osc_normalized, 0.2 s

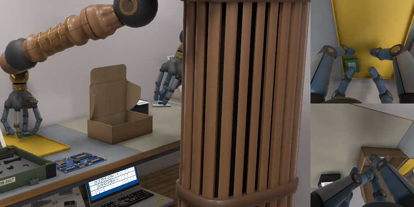R 595 -194 964, 17 30 -94, 29 89 34, 0, tips 0 27 160, 32 6 190, -1 36 190, -32 3 190. L 826 378 832, 1 0 -100, -87 50 -1, 61, tips 0 40 179, 40 0 179, 0 -40 178, -40 0 179. Base. Camera -1118 915 1412, 83 -51 -23, -52 -85 1

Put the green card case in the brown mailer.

[0.000, 0.000, 0.000, 0.000, 0.000, 0.000, 1.00, 0.000, 0.000, 0.000, 0.000, 0.000, 0.000, 0.000, 0.000, 0.000, 0.000, 0.000, 0.000, -0.079, 0.057, 0.000, 0.000, 0.000, 0.000, 0.37, 0.000, 0.000, 0.000, 0.000, 0.000, 0.000, 0.000, 0.000, 0.000, 0.000, 0.000, 0.000, 0.000, 0.000, 0.000]
